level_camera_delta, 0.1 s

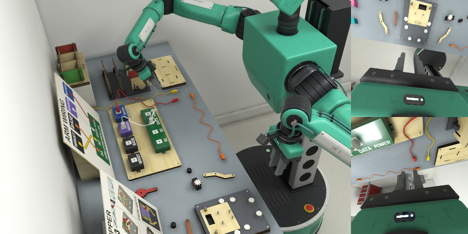R -136 1009 1337, 49 86 11, -22 0 98, 21. L 244 883 742, -13 99 -4, -31 -1 95, 25. Base. Camera 1143, -4 67 74, 100 6 0

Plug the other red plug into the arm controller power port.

R512536510506484481500 L500500500
